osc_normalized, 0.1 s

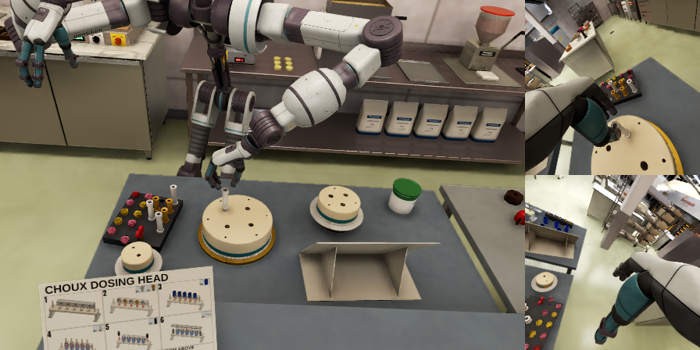R 678 -148 553, 0 0 -100, 100 0 0, 119, tips 21 -14 152, 30 130 154, 6 130 155. L 517 298 205, 0 0 -100, -42 91 0, 29, tips 21 -33 153, 30 -83 155, 6 -82 154. Base. Camera 1443 704 1021, -76 -23 -61, -35 93 8

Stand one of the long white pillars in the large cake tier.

[0.000, 0.000, 0.000, 0.000, 0.000, 0.000, -1.00, 0.000, 0.000, 0.000, 0.000, 0.000, 0.000, 0.000, 0.000, 0.000, 0.000, 0.000, 0.000, 0.000, 0.000, 0.000, 0.57, 0.000, -0.018, 0.000, 0.000, 0.018, 0.000, 0.000, 0.007, 0.000, 0.000, 0.000, 0.000]
